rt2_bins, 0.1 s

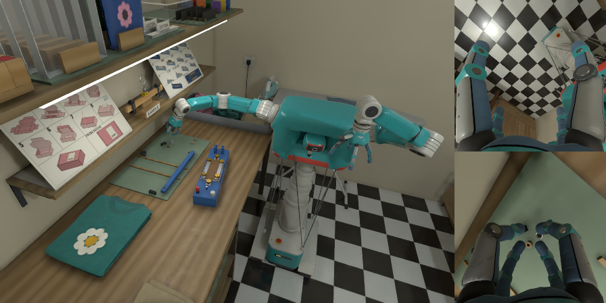R 136 -827 912, -2 -46 -89, 11 88 -45, 25, tips 0 -19 123, 19 0 123, 0 19 123, -19 0 123. L 398 131 1164, 1 0 -100, 0 -100 0, 126, tips 0 73 123, 73 0 123, 0 -73 123, -73 0 123. Base. Camera 1359 -84 1773, -78 -24 -58, -32 95 4

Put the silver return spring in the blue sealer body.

0 129 129 125 129 128 129 221 128 130 127 125 128 127 128 126 127 130 128 127 128 128 128 128 128 128 0 128 128 128 128 128 128 128 128 128 128 128 128 128 128 128
